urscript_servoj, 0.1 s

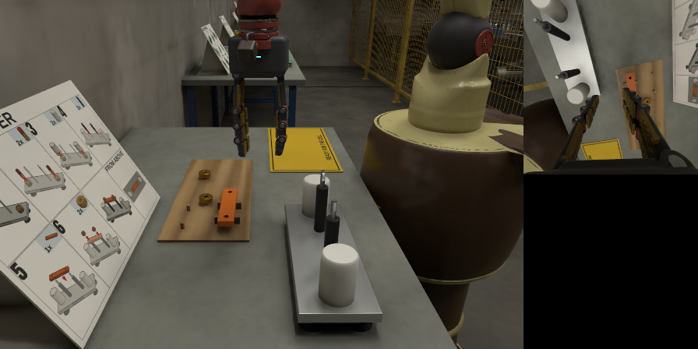R joints -9 2 30 102 0 47 127, 512 79 179, -2 0 -100, 88 -48 -2, 50. Torso joints 258. Camera 731 699 410, -30 -86 -41, -94 33 0
servoj([-0.1570, 0.0410, 0.5310, 1.7718, 0.0082, 0.8173, 2.2230])
rq_move(159)
set_torso([0.258])

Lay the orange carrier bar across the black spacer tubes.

servoj([-0.0881, 0.1163, 0.5528, 1.7227, -0.0115, 0.7568, 2.0809])
